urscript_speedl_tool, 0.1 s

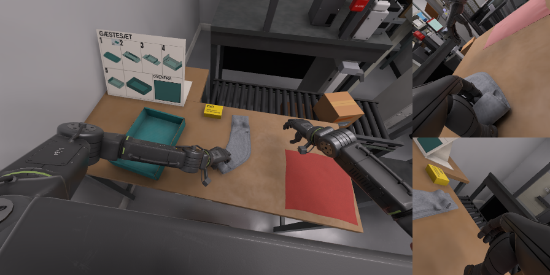R 331 580 363, -5 98 20, -22 -20 95, 47, tips 13 10 104, 18 69 105, 3 69 106, -11 69 102, -23 71 92. L 60 655 268, 12 99 7, -85 14 -51, 42, tips 13 -12 105, 17 -66 106, 3 -66 105, -10 -67 102, -23 -68 92. Base. Head 8 59. Camera 1472, 0 86 52, 100 0 0

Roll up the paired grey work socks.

speedl(in_tool([0.000, 0.000, 0.000, 0.00, 0.00, 0.00]), a=5) # right
rq_move(107) # right
set_thumb([0.000, 0.000, 0.000]) # right
set_index([0.000, 0.000, 0.000]) # right
set_middle([0.000, 0.000, 0.000]) # right
set_ring([0.000, 0.000, 0.000]) # right
set_little([0.000, 0.000, 0.000]) # right
speedl(in_tool([-0.003, -0.015, 0.002, 0.08, 0.04, -0.01]), a=5) # left
rq_move(183) # left
set_thumb([0.000, -0.039, 0.000]) # left
set_index([0.000, 0.050, 0.000]) # left
set_middle([0.000, 0.050, 0.000]) # left
set_ring([0.000, 0.050, 0.000]) # left
set_little([0.000, 0.060, 0.000]) # left
set_base([0.000, 0.000, 0.00])
set_head([0.00, 0.00])
